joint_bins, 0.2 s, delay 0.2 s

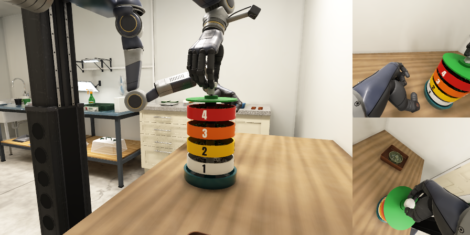R joints -9 103 -113 63 104 -105 165, 474 1 267, 2 11 -99, -13 -98 -11, 23, tips 14 27 124, 21 64 126, 4 65 125, -12 58 122, -28 60 109. L joints 28 7 -4 100 50 -80 -4, 470 174 160, 1 -71 -71, -100 -1 0, 29, tips 16 -16 107, 16 -77 108, 6 -43 74, -10 -40 66, -22 -40 59. Torso joints 723. Base. Camera 605 -563 268, -38 91 -16, 92 38 -1

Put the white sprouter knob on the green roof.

128 129 128 130 126 129 125 72 127 121 129 128 133 129 128 131 128 128 130 128 128 130 128 128 128 128 128 128 128 128 77 128 128 128 128 128 128 128 128 128 128 128 128 128 128 128 128 128 128 128
